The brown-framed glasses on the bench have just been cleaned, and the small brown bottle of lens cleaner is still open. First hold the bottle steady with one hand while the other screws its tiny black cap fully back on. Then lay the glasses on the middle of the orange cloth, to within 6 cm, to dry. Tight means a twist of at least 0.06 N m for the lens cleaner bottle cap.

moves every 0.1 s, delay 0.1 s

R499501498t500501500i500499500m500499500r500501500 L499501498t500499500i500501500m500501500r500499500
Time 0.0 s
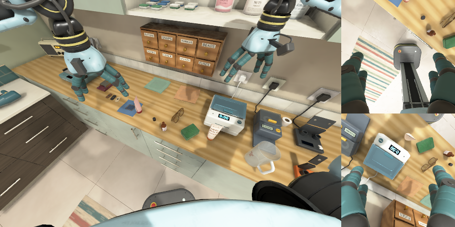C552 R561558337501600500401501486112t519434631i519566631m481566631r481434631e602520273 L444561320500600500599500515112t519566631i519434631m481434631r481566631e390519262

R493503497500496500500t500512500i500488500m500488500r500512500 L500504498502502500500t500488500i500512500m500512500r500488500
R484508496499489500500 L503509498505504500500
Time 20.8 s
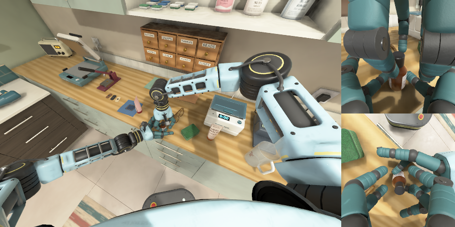C552 R489626327503600491405500470033t519475631i519524631m481528630r481473630e554543307 L488634332583517553554500416112t519571629i519429629m481479630r481520629e389589256

Rr500500501
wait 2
Lm500486500r500513500
Lm500484501r500515501
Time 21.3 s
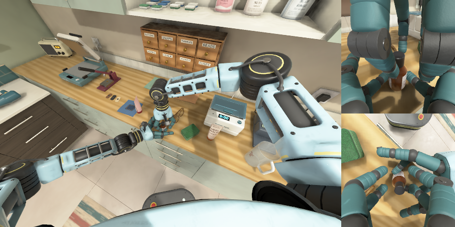C552 R489626327503600491405500470033t519475631i519524631m481527631r481473631e554543307 L488634332583517553554500416112t519571629i519429629m481479630r481520629e389589256

Lm500483501r500516501
Lm500484500r500517500
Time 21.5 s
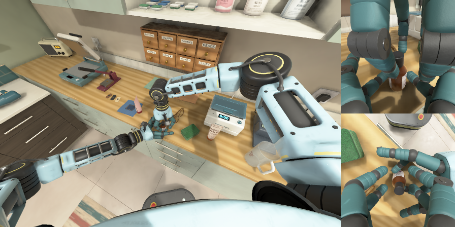C552 R489626327503600491405500470033t519475631i519524631m481527631r481473631e554543307 L488634332583517553554500416112t519571629i519429629m481472630r481526629e389589256

Lm500493500r500509501
Lm500498500r500504501
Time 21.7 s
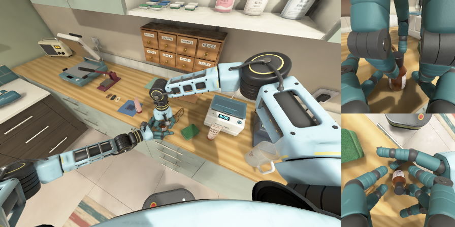C552 R489626327503600491405500470033t519475631i519524631m481527631r481473631e554543307 L488634332583517553554500416112t519571629i519429629m481462631r481535630e389589256

Lm500502500
Lr500499501
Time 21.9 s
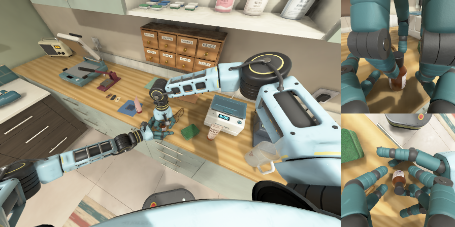C552 R489626327503600491405500470033t519475631i519524631m481527631r481473631e554543307 L488634332583517553554500416112t519571629i519429629m481460631r481539631e389589256

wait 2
R499490499t500487500i500513500m500510500r500490500 L497500497
R500479500501497500500t500482500i500518500m500515500r500485500 L494499495
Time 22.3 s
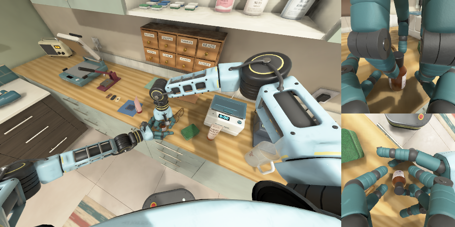C552 R489626327503600491405500470034t519475631i519525631m481527631r481472631e554543307 L488634332583517553554500416112t519571629i519429629m481461631r481539631e389589256

R503474505504485502500 L491498493
R507475510507470503500 L488497491
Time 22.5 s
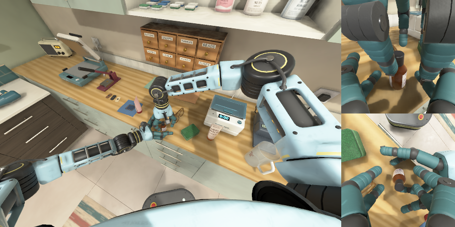C552 R489623328503600492405500468058t519462631i519536632m481536631r481463631e554542307 L487633332583517553554500416112t519571629i519429629m481461631r481539631e389589256

R511482515509458505500 L486497489
R514488518509451506500 L483497488
